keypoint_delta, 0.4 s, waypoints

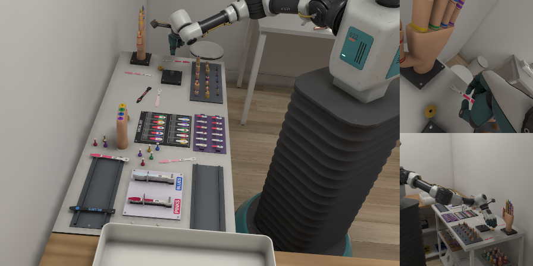R -36 793 1534, 0 100 0, -11 0 99, 4, tips 17 33 107, 18 61 108, 7 43 74, -10 40 66, -21 39 59. Base. Camera 854, 7 63 78, 99 -11 0

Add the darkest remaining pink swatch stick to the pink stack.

R501498499500501495499501504t500499500i500499499m500500500r500500499l500500500 B488485476
